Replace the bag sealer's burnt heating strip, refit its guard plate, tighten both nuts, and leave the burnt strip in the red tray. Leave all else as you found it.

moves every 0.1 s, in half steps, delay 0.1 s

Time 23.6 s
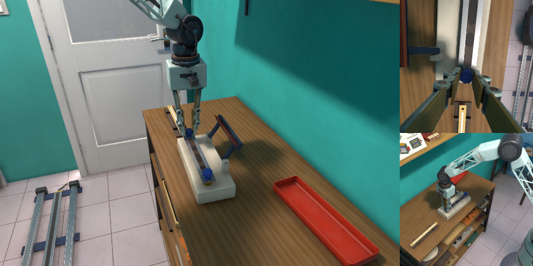C531 R487628471500600500404500470027e413473413

R500498500500420498500
R500498500500420500500
R500498500500420500500
R500498500500420500500
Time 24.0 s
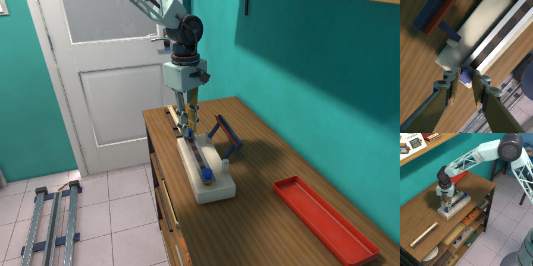C531 R487628471500600500439500421027e413473413

R500498500500420500500
R500498500500420500500
R500498500500420500500
R500498500500422500500
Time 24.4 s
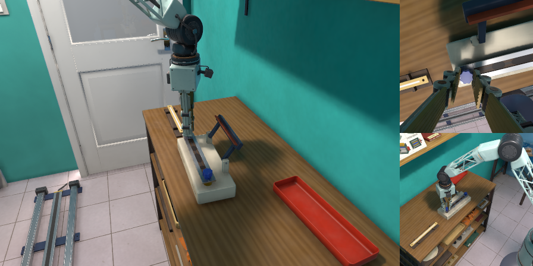C531 R487628471500600500495500400027e413473413

R500498500500426500500
R500498500500436500500
R500498500500464500500
hold
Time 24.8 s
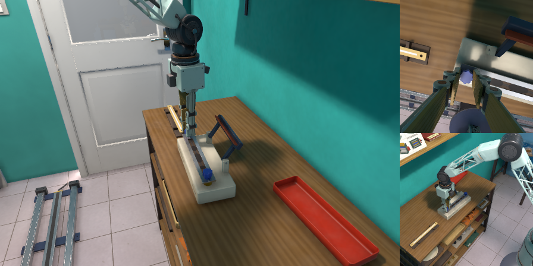C531 R487627471500600500545500411027e413472413

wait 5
R500496500
hold
hold
R500496500500500500510
hold
hold
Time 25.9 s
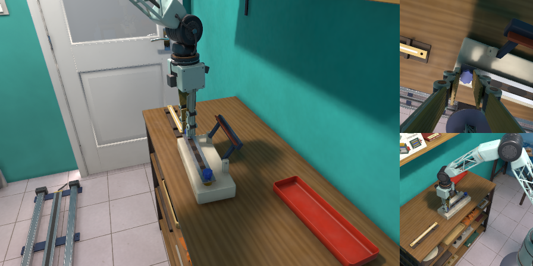C531 R487627471500600500546500411028e413472413

hold
R500502500500510500500
R500502500500536500500
R500500500500560500500
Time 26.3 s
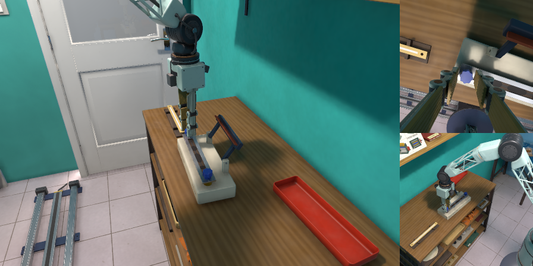C531 R487627471500600500543500410037e413472413

R500500500500574500500
R500500500500580500500
R500500500500580500500
R500500500500580500500
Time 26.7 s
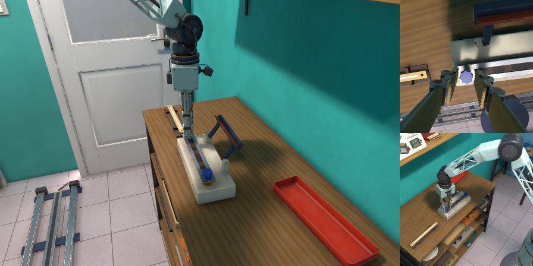C531 R487627471500600500492500400037e413472413

R500500500500580500500
R500500500500580500500
R500500500500580500500
R500500500500580500500
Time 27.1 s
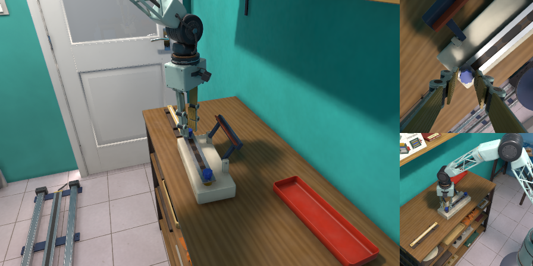C531 R487627471500600500436500423037e413472413

R500500500500580500500
R500500500500580500500
R500500500500580500500
R500500500500580500500
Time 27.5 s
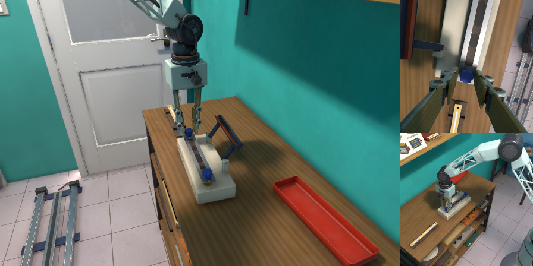C531 R487627471500600500404500473037e413472413

R500500500500580500500
R500500500500580500500
R500500500500580500500
R500500500500580500500
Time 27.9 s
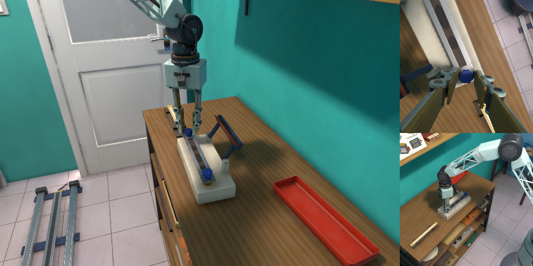C531 R487627471500600500406500534037e413472413

R500500500500578500500
R500500500500580500500
R500500500500580500500
R500500500500580500500
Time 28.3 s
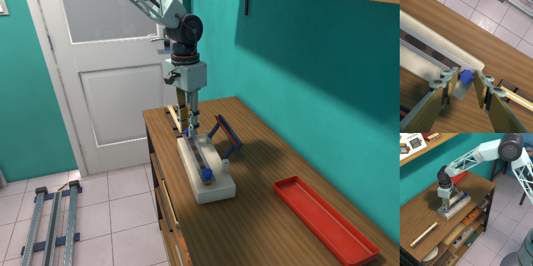C531 R487627471500600500442500582037e413472413

R500500500500580500500
R500500500500580500500
R500500500500578500500
R500500500500580500500
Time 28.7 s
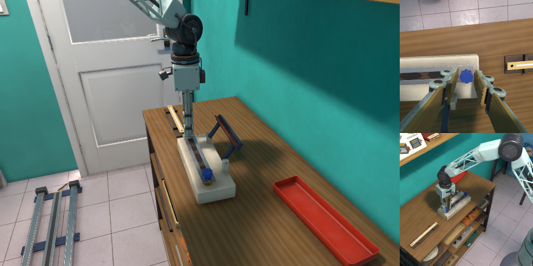C531 R487627471500600500500500600037e413472413

R500500500500580500500
R500500500500580500500
R500500500500578500500
R500500500500580500500
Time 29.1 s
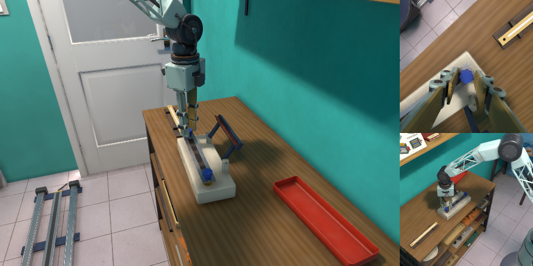C531 R487627471500600500557500582037e413472413

R500500500500580500500
R500500500500580500500
R500500500500580500500
R500500500500580500500
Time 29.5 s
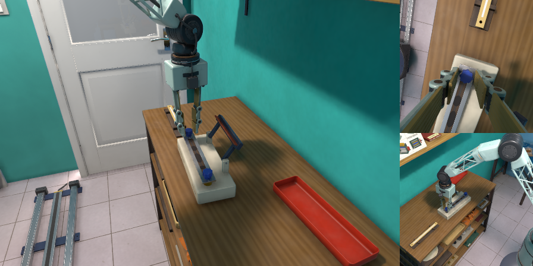C531 R487627471500600500594500535037e413472413

R500500500500580500500
R500500500500580500500
R500500500500578500500
R500500500500574500500
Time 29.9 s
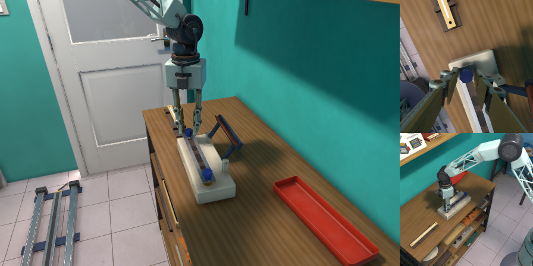C531 R487627471500600500597500474037e413472413

R500500500500566500500
R500500500500538500500
hold
hold
